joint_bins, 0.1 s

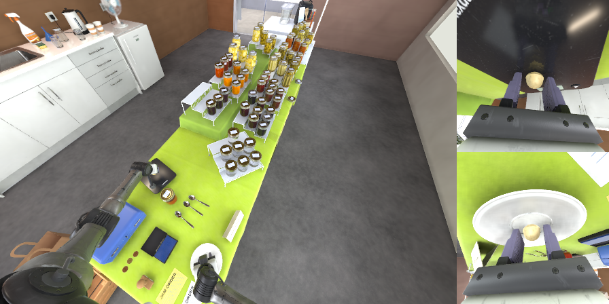R joints 13 7 -94 91 -6 -66 52, 171 123 28, 29 31 -91, -71 70 1, 37. L joints 6 38 3 54 32 -46 20, 415 661 41, 32 27 -91, -65 76 0, 40. Torso joints 503. Base. Head 27 55. Camera 224 33 901, 51 26 -82, 45 -89 0

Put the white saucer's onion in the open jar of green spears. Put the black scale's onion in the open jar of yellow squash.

128 128 128 128 128 128 128 93 127 128 128 129 128 128 128 100 128 128 128 128 128 128
